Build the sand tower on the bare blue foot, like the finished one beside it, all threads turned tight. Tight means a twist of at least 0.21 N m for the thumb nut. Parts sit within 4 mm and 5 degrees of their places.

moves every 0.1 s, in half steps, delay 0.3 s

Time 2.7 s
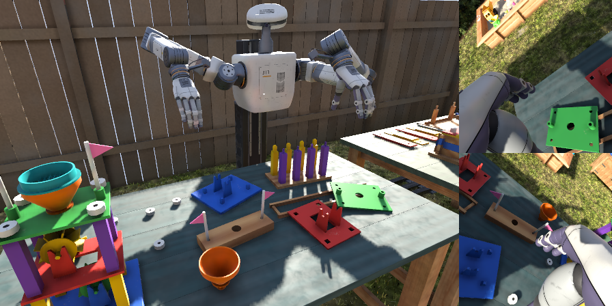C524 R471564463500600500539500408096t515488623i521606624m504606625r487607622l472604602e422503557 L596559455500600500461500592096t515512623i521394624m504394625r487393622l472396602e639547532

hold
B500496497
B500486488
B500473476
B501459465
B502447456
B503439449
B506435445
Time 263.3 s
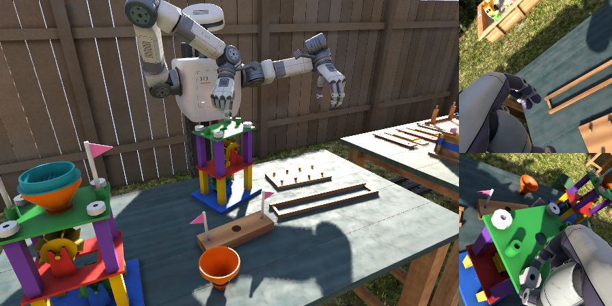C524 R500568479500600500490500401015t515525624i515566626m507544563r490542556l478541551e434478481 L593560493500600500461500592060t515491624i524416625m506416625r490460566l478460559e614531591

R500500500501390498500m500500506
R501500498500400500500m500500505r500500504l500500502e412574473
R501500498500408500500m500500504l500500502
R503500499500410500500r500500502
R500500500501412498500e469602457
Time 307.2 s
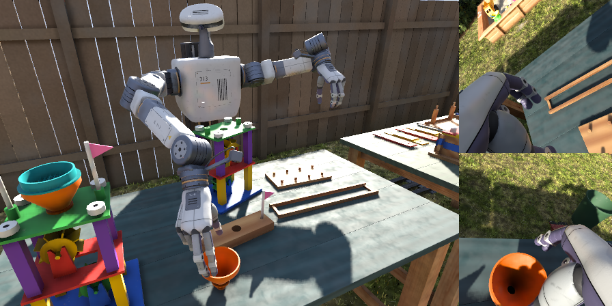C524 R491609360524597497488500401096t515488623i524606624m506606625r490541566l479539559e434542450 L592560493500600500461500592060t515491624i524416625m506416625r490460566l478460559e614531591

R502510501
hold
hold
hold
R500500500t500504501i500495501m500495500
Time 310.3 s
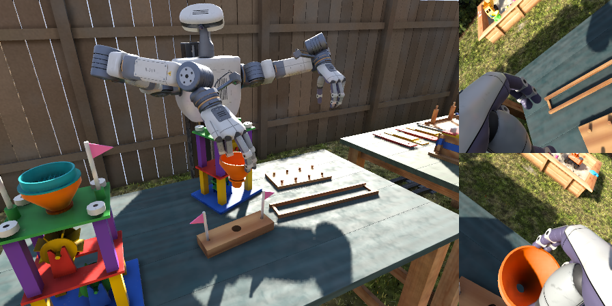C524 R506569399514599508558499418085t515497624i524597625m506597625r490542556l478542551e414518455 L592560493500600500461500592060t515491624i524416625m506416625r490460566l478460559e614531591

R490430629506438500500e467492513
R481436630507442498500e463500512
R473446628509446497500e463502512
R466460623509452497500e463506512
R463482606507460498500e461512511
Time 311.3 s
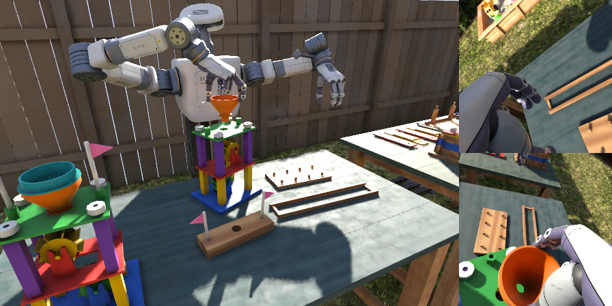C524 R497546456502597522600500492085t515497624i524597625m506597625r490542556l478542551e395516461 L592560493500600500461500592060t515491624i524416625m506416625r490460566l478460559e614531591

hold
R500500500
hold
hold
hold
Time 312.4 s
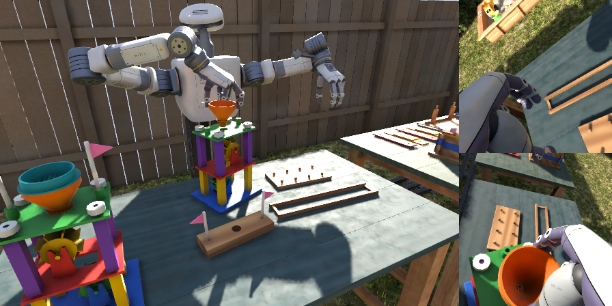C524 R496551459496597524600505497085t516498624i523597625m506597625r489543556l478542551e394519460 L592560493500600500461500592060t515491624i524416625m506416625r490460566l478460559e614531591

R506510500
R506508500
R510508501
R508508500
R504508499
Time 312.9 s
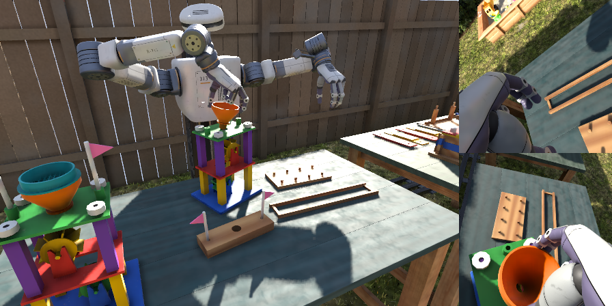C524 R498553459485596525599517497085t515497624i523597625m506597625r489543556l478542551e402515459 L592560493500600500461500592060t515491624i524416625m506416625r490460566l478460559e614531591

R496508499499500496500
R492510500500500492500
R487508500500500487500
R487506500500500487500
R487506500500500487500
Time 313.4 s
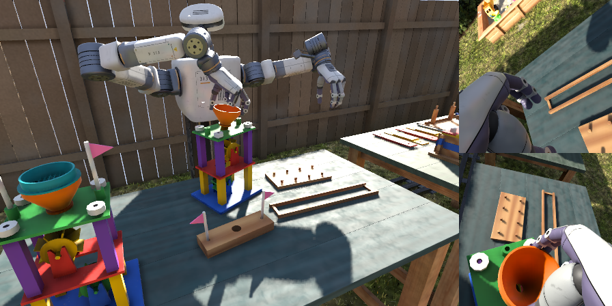C524 R499555459486596524599515497085t515497624i523597625m506597625r489543556l478542551e403516458 L593560493500600500461500592060t515491624i524416625m506416625r490460566l478460559e614531591

R489508501500500485500
R487508500500500485500
R489508501500500487500
R494510500
R498510499
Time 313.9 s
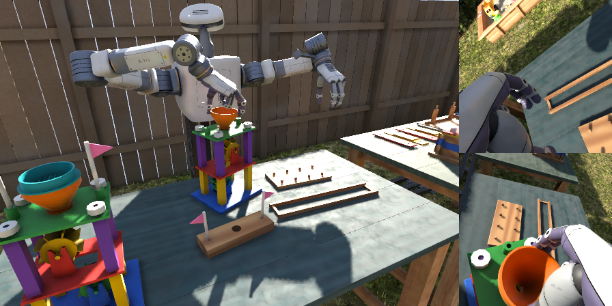C524 R497557459497597524600504497085t515497624i523597625m506597625r489543556l478542551e395521459 L593560493500600500461500592060t515491624i524416625m506416625r490460566l478460559e614531591

hold
Rt499525501
R500504500
hold
Rt499521501i499489501m501491500
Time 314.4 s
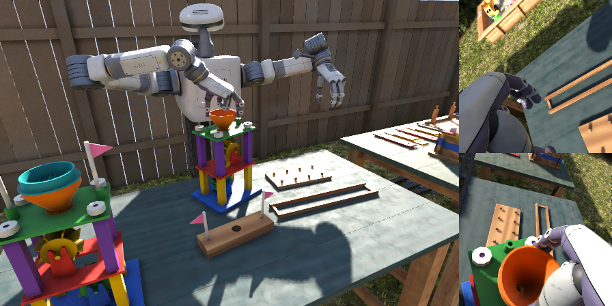C524 R496558459501597524600500497085t515497624i523597625m506597625r489543556l478542551e391524460 L592560493500600500461500592060t515491624i524416625m506416625r490460566l478460559e614531591

R501502498t500509501i500495501m500496500
Rt500499500i500501500m500501500
R501498498t500497500i500503500m500503500
R501494498t500496500i499504500m500505500e501490503
R499474491t500493499i499505500m500508500r500499504l501498502
R494454486t500495499m500505500l500499503
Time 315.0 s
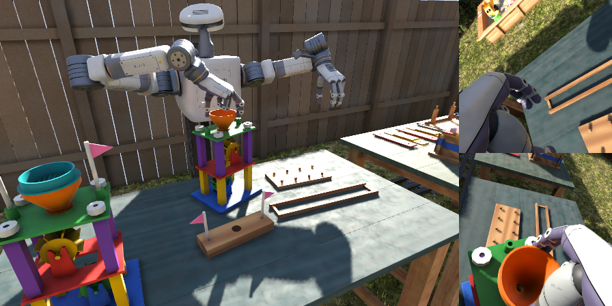C524 R496558459501597524600500497088t515495624i524598625m506598625r489543556l478542551e391524460 L592560493500600500461500592060t515491624i524416625m506416625r490460566l478460559e614531591

R468444473497504501500i501503499r500498507l501498506
R435450461497508501500i501501500
R400474452495510503500r500500503l500500503e430508537
R377502450495512503500r500500502l500500502e414524547
R369524451494514505500r500500502e413534553
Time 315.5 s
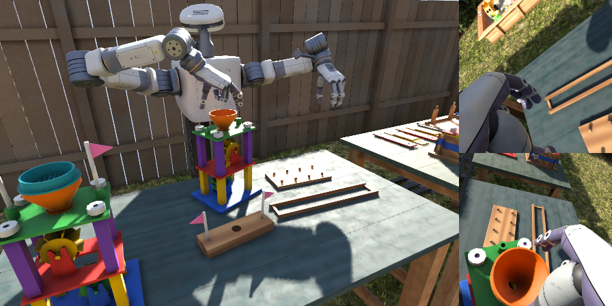C524 R492550455501597523600501495096t515489623i523604625m506605625r490541562l478540556e391521461 L593560493500600500461500592060t515491624i524416625m506416625r490460566l478460559e614532591

R371538452494514505500e416544556
R374546455494514505500r500500502l501500501e420544561
R374552455492516504500e428544564
R375554457492518504500e436542564
R375558457492518504500
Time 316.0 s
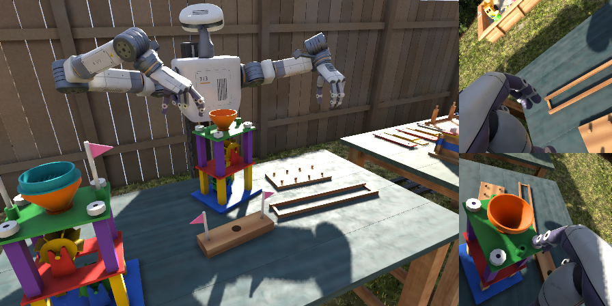C524 R463553443501598519599502484096t515488623i524605625m506605625r490541565l478539559e372527472 L592560493500600500461500592060t515491624i524416625m506416625r490460566l478460559e614531591

R377562458492518504500
R379564458492518504500
R381566459492518504500
R381568459492518504500
R383570460493518502500
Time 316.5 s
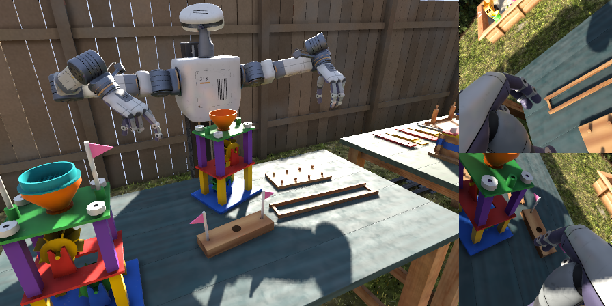C524 R432567432501599513595503469096t515488623i524605625m506605625r490541566l479539559e356538488 L592560493500600500461500592060t515491624i524416625m506416625r490460566l478460559e614531591

R385572460493518502500
R385576460493518502500
R387576461493516502500
R388580461493516502500
R390582462493516502500
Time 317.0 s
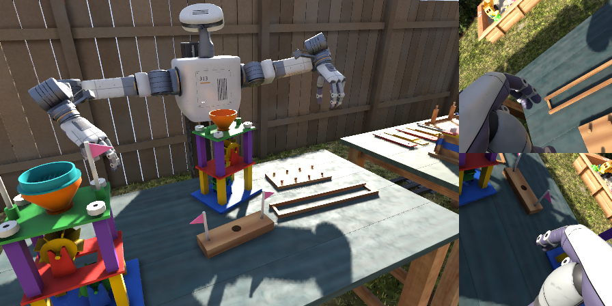C524 R403584422501600507589503455096t515488623i524605625m506605625r490541566l479539559e349544500 L592560493500600500461500592060t515491624i524416625m506416625r490460566l478460559e614531591

R396584464493514502500
R408580467493512502500
R425574473496510501500
R442566478497508501500
R462552486497504501500
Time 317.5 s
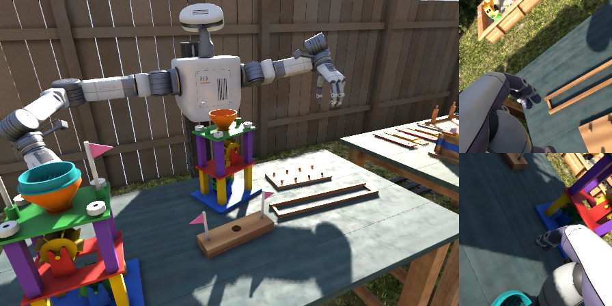C524 R377604413501600502583501444096t515488623i524605625m506605625r490541566l479539559e348545503 L592560493500600500461500592060t515491624i524416625m506416625r490460566l478460559e614531591

R478542491497502501500
R490524497
hold
R500502500
R500500500
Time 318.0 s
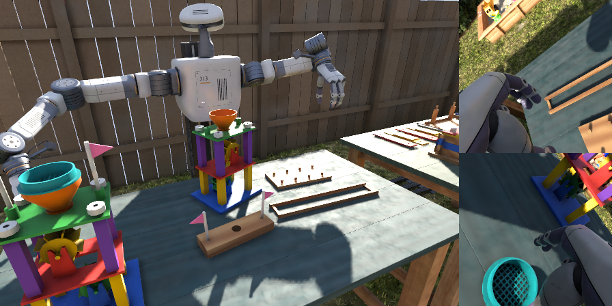C524 R365618409500600500580500440096t515488623i524605625m506605625r490541566l479539559e351545498 L592560493500600500461500592060t515491624i524416625m506416625r490460566l478460559e614531591

hold
R502506501
R501522503500502500500
R501538504
R499546502
R500544500
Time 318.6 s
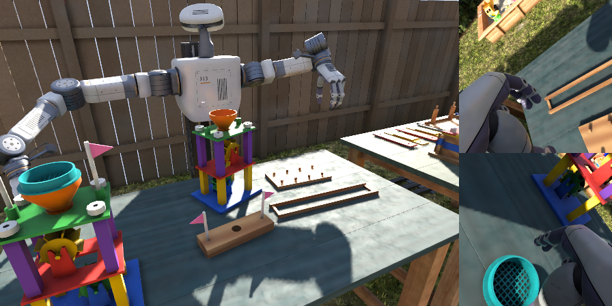C524 R365619409500600500580500440096t515488623i524605625m506605625r490541566l479539559e351545497 L592560493500600500461500592060t515491624i524416625m506416625r490460566l478460559e614531591

R500532500
R500518500
hold
hold
R500502500
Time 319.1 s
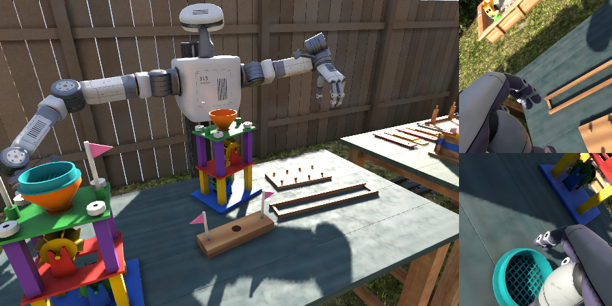C524 R365628409500600500580500439096t515488623i524605625m506605625r490541566l479539559e352546494 L592560493500600500461500592060t515491624i524416625m506416625r490460566l478460559e614531591

hold
Rt500506501i500496501m500496500
Rt500509501i500494501m500495500
R500502500m500495500
Rt500506500i500496500m500495500
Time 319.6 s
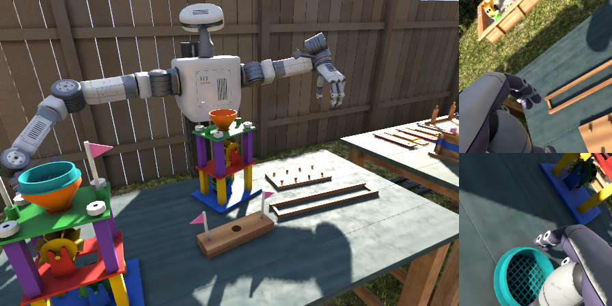C524 R365629409500600500579500439096t515489623i524605625m506605625r490541566l479539559e353547494 L592560493500600500461500592060t515491624i524416625m506416625r490460566l478460559e614531591

Rt500505500i500496500m500495500
Rt500506500i500496500m500495500
Rt500506500i500496500m500495500
Rt500501500i500501500m500495500
Rt500504500i500499500m500498500
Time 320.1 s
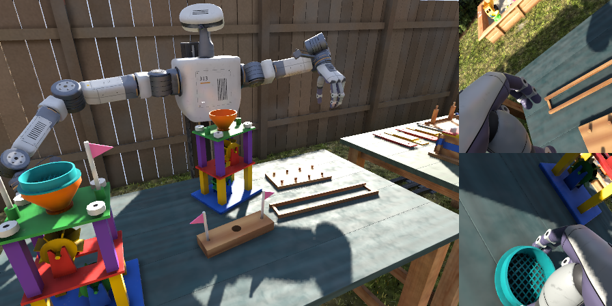C524 R365629409500600500579500439081t515500624i524596626m506597625r490541566l479539559e353547494 L592560493500600500461500592060t515491624i524416625m506416625r490460566l478460559e614531591

Rt500512501i500496501m500496500r500500498l500500498
Rt500519500i499492501m500493500r500500497
Rt501520500i499492501m500491500l501500497
R500494500i499491501m500490500r500500497
R500484500r500500497l501501498
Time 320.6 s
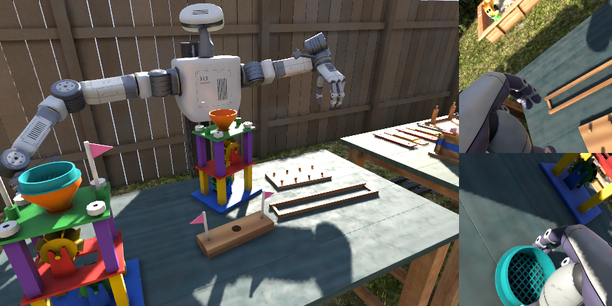C524 R365629409500600500579500439078t515502624i524595626m506595625r490541565l479539558e353547494 L592560493500600500461500592060t515491624i524416625m506416625r490460566l478460559e614531591

R506468502l500500498
R519452508r500500497l500500498
R536434513
R561420521500498500500r500501497l500501498
R580410527
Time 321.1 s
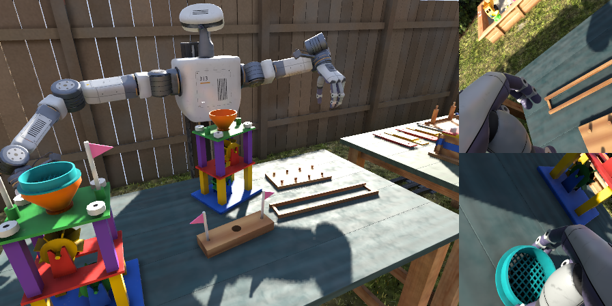C524 R366626409500600500579500439077t515503624i524595626m506595625r490541561l479540555e352546495 L592560493500600500461500592060t515491624i524416625m506416625r490460566l478460559e614531591

R595406531
R602406536500498500500r500501498l500501498
R606408537
R607412539503498499500
R609414540503498499500
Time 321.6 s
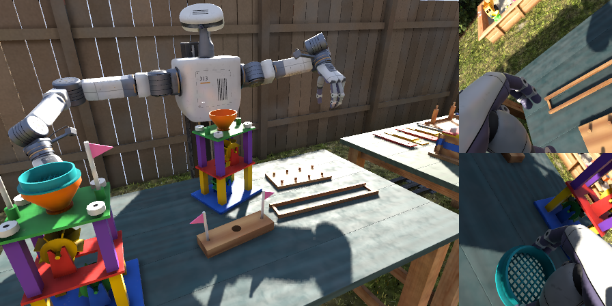C524 R383605415500600499580500440077t515503624i524595626m506595625r490541558l478541553e347544505 L592560493500600500461500592060t515491624i524416625m506416625r490460566l478460559e614531591

R611416541
R613418541501496498500
R615420542
R615422542
R615422542500498500500
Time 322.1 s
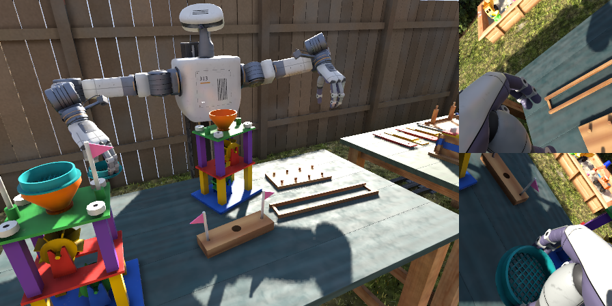C524 R410584425499600500581500441077t515503624i524595626m506595625r490542556l478541551e347544507 L592560493500600500461500592060t515491624i524416625m506416625r490460566l478460559e614531591

R616424544500496500500
R616426544e543474428
R618430545503496499500e551462422
R619430547
R619436547
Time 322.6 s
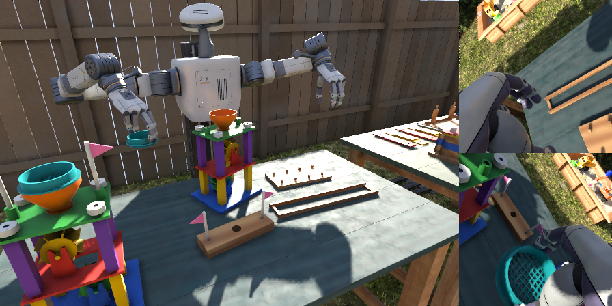C524 R438565435500600499583500444077t515503624i524595626m506595625r490542556l478541551e352542495 L592560493500600500461500592060t515491624i524416625m506416625r490460566l478460559e614531591

R621438548500498500500
R625442549e593440424
R623450549500498500500e598438434
R621462550500498500500e601440443
R608482544e596454454
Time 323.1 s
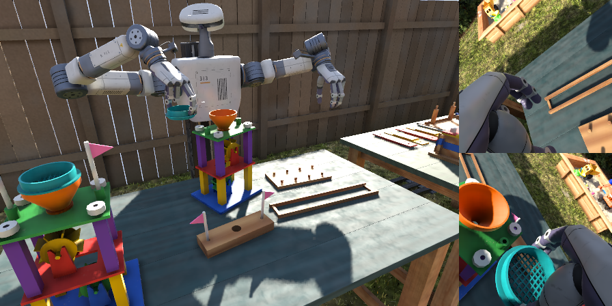C524 R467549447500600500584500446077t515503624i524595626m506595625r490542556l478541551e368531475 L592560493500600500461500592060t515491624i524416625m506416625r490460566l478460559e614531591

R589506536501498498500e578472465
R563524526e553490477
R535534517e528506485
R515532507e511510493
R504520501
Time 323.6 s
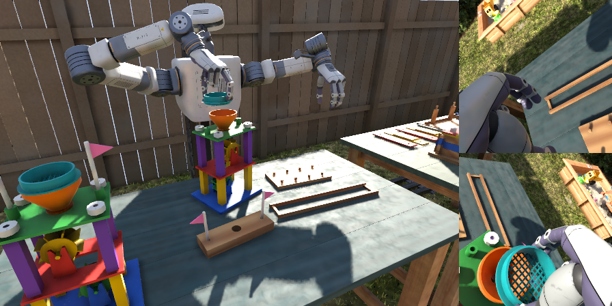C524 R493544458499600500585501447077t515503624i524595626m506595625r490542556l478541551e391518462 L593560493500600500461500592060t515491624i524416625m506416625r490460566l478460559e614531591

hold
hold
hold
hold
hold
hold
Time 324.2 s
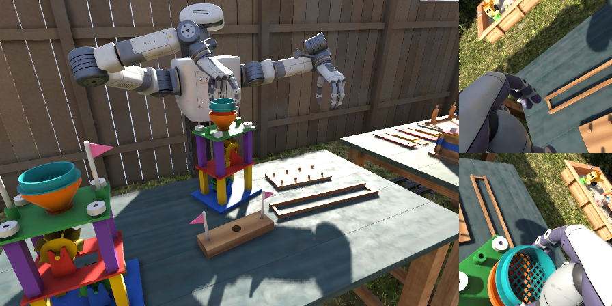C524 R496549459500600500585500447077t515503624i524595626m506595625r490542556l478541551e395519460 L592560493500600500461500592060t515491624i524416625m506416625r490460566l478460559e614531591

hold
R497500501
R495500503t500518500r500501499
R492502504
R495506503
R497510501
R500512500
R501512498
R500514500
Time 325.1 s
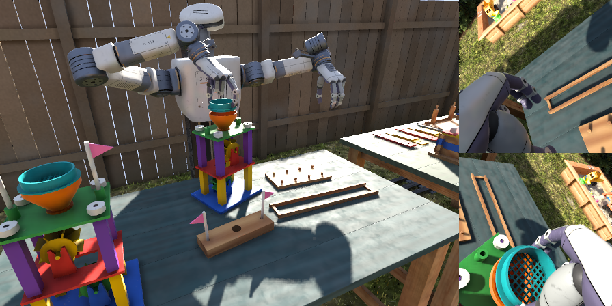C524 R495549460500600500585500447077t515503624i524595626m506595625r490543556l478541551e394520460 L592560493500600500461500592060t515491624i524416625m506416625r490460566l478460559e614531591

R500514500
R500512500
R500510500
R500510500
hold
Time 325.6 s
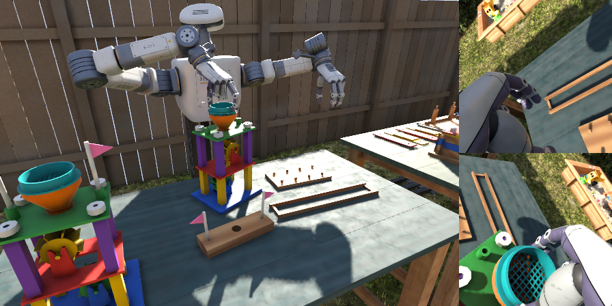C524 R495552460500600500585500447077t515503624i524595626m506595625r490543556l478541551e394521460 L592560493500600500461500592060t515491624i524416625m506416625r490460566l478460559e614531591

hold
R500500500
hold
hold
hold
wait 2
